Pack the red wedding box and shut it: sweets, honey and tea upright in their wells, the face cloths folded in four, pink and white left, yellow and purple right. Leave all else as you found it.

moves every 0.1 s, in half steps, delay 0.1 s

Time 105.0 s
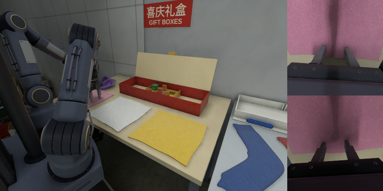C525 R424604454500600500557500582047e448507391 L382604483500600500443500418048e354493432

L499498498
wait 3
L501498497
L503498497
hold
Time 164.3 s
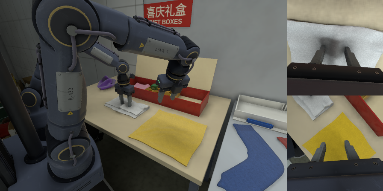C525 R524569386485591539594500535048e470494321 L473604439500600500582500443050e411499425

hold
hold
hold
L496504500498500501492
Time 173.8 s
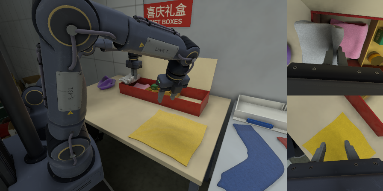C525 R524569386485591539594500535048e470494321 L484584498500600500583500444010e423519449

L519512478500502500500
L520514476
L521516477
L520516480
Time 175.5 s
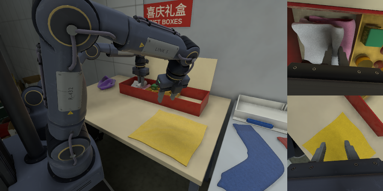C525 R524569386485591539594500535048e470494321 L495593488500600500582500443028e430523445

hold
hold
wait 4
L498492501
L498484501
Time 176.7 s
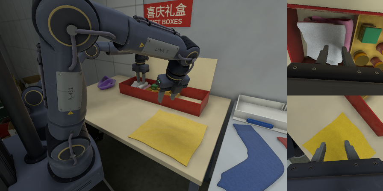C525 R524569386485591539594500535048e470494321 L495585489500600500582500443034e429522445

L491444500
L485440500
L480436500
L480438500
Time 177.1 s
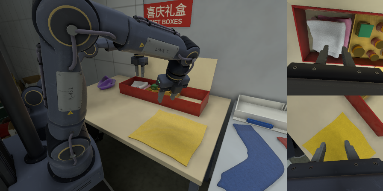C525 R524569386485591539594500535048e470494321 L493574489500600500582500443034e428521445

L485450500
L487468501
hold
L496496500
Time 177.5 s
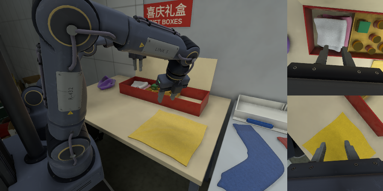C525 R524569386485591539594500535048e470494321 L490565489500600500582500443034e426519445

hold
hold
L485500505500502500500
L467500515500504500503
R497498499 L443500530500506500500
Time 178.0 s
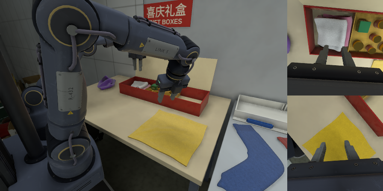C525 R524569386485591539594500535048e470494321 L488565490500600500581500442034e424517445

L424500541500508500506
L413500546500508500500
L408500548500510500503
L408502548500510500500
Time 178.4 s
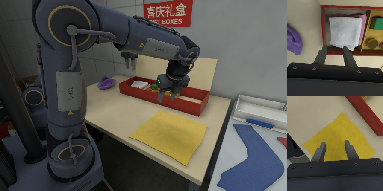C525 R524569386485591539594500535048e470494321 L472566499500600500578500437043e411509448

L408504548500510500500
L407508551500510500500
L409514552500510500500
L416520551500510500500
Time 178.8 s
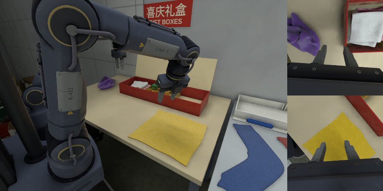C525 R524569386485591539594500535048e470494321 L452567509500600500573500431043e400505451

L415524554500512500500e471500518
L415528554500512500500
L415528554500510500500
L417528553500510500500
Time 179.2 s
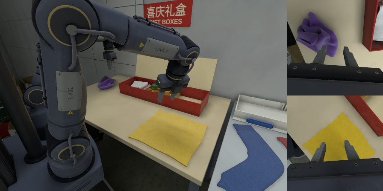C525 R524569386485591539594500535048e470494321 L434573521500600499567499425043e393505455

L419530550501510502500
L428532546503508501500
L436534542502506499500
L446536536
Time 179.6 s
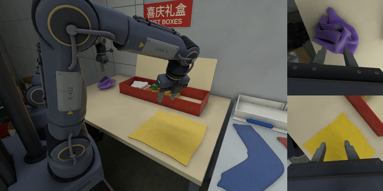C525 R524569386485591539594500535048e470494321 L417580532500600500561500421043e388508461

L460534527
L471526518
L481516511
L491506504
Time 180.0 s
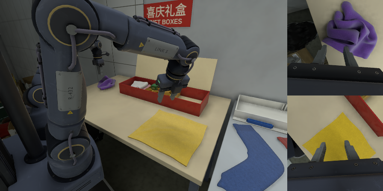C525 R524569387485591539594500535048e470494321 L409587537500600500561500421043e386511465

hold
hold
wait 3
L501498497
hold
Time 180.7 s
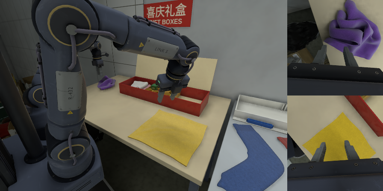C525 R524569387485591539594500535048e470494321 L409588538500600500561500421043e386511465

hold
hold
L497500499500504500500
L497504497500510500500
L497508497500518500500
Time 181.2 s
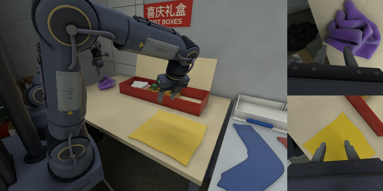C525 R524569387485591539594500535048e470494321 L409588537500600500558500419043e386511465

L495510498500524500500
L492512497500528500500
L494512496500530500500
L492512497500532500500
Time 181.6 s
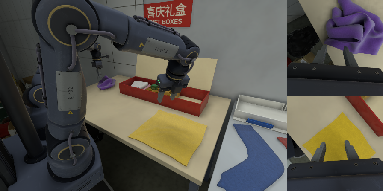C525 R524569387485591539594500535048e470494321 L408591537500600500540500409043e384511465

L492514497500532500500
L495518498500526500500
L497520499502518499500
L499526498502512499500
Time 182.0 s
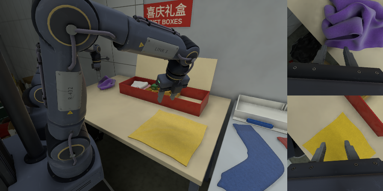C525 R524569387485591539594500535048e470494321 L407595537500600500522500402043e383512466

L501532497500506500500
L502532499
L502530499
L502520499
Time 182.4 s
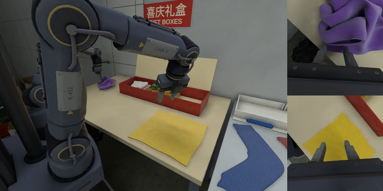C525 R524569387485591539594500535048e470494321 L407602537500600500519500402043e384514468

L501514497
hold
hold
hold
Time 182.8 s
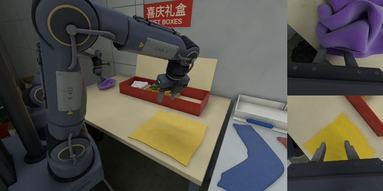C525 R524569387485591539594500535048e470494321 L407604537500600500519500402043e384515469

hold
L500500500
L500502500
L499504498
L499504498500500500492
L497504499
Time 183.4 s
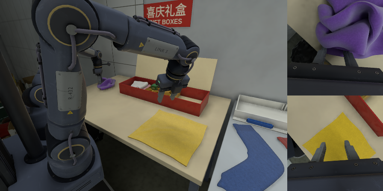C525 R524569386485591539594500535048e470494321 L408605537500600500519500402043e384515469

hold
L499504498
L499504498500500500493
hold
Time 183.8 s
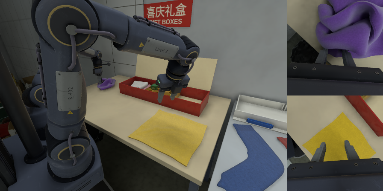C525 R524569386485591539594500535048e470494321 L408605537500600500519500402029e384515469

L499504498500500500493
hold
L498504496500500500492
hold
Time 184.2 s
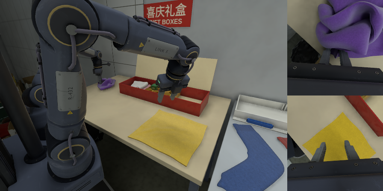C525 R524569386485591539594500535048e470494321 L408605537500600500519500402015e384515469

L497504499500500500494
hold
L499506498498500501496
hold
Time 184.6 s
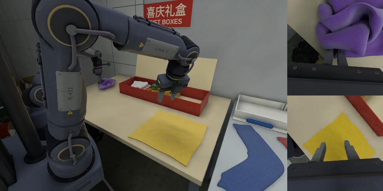C525 R524569386485591539594500535048e470494321 L408605537500600500519500402006e384515469

L498504496500500500497
hold
hold
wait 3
L498496496498498501500
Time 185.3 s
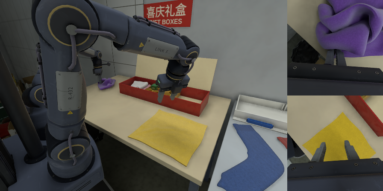C525 R524569386485591539594500535048e470494321 L408605537500600501519501402005e384515469

L498486495498494501500
L499468494500488500500
L499452492500484500500
L499444492500482500500
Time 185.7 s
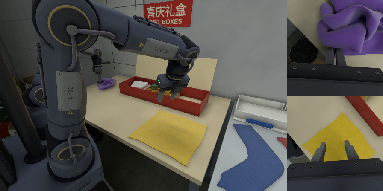C525 R524569387485591539594500535048e470494321 L407599536500600500527500404005e384512467

L500442491500480500500
L500442489499480498500
L498446490499478498500
L499454492501474497500
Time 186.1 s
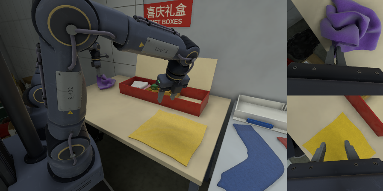C525 R524569386485591539594500535048e470494321 L407587534501600500541500409005e382508463

L500458491502472495500
L499464492503470492500
L497468493503466492500
L499468492505466491500
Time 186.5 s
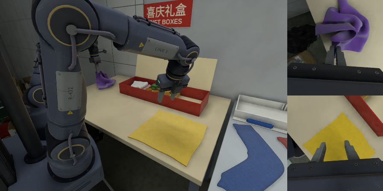C525 R524569387485591539594500535048e470494321 L407580533504600502558499419005e381506460

L500468491505466491500
L498468490505466491500
L499468492503466492500
L497468493503466492500
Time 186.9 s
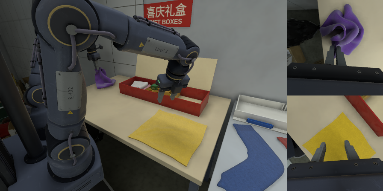C525 R524569386485591539594500535048e470494321 L407573531510599507577497436005e378502454

L497468493505466491500
L497468493505466491500
L499468492503468492500
L497468493506468493500
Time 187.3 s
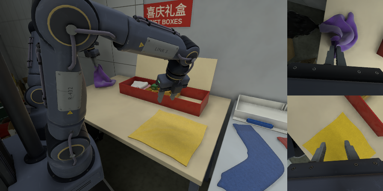C525 R524569387485591539594500535048e470494321 L407566530513598514591493460005e374498448

L499468492505468491500
L499468492502466490500
L497470493501468488500
L499472492498470486500
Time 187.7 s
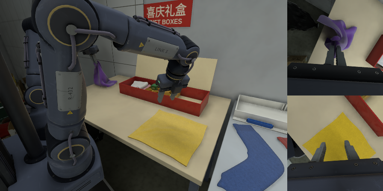C525 R524569387485591539594500535048e470494321 L407559529516597520598487483005e371495444

L499472492497470484500
L499472492496470482500
L498472490496470482500
L497472493496470482500
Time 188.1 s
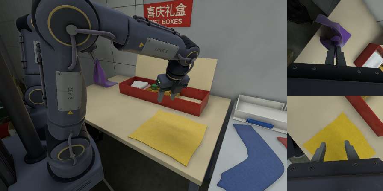C525 R524569387485591539594500535048e470494321 L407553527524595522597475505005e367494440

L499472492494470481500
L499472492494470481500
L499472492496472482500
L499472492496472482500
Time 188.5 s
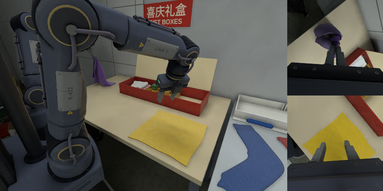C525 R524569387485591539594500535048e470494321 L406548526531592525588462527005e363493437

L497472493496472482500
L497472493496470482500
L497472493496470482500
L497472493495470480500
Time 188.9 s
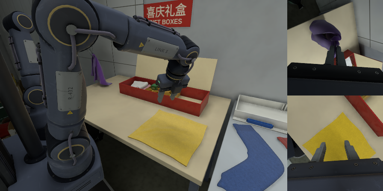C525 R524569387485591539594500535048e470494321 L406542524538588530574452547005e358492433

L497472493494472481500
L499474492492472482500
L499474492490474483500
L497476493485476482500
